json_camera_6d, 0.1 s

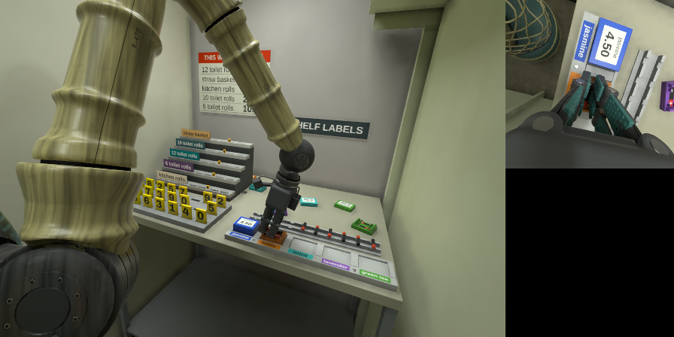R 46 170 659, -27 88 39, 40 -26 88, 9. Camera 1249, 4 -95 -30
{"arm": {"position": [0.046, 0.170, 0.659], "rotation": [-0.874, -0.396, 0.282, 0.402, -0.262, 0.877], "gripper": 0.009}}

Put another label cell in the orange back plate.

{"arm": {"position": [0.046, 0.179, 0.662], "rotation": [-0.873, -0.398, 0.282, 0.403, -0.261, 0.877], "gripper": 0.000}}
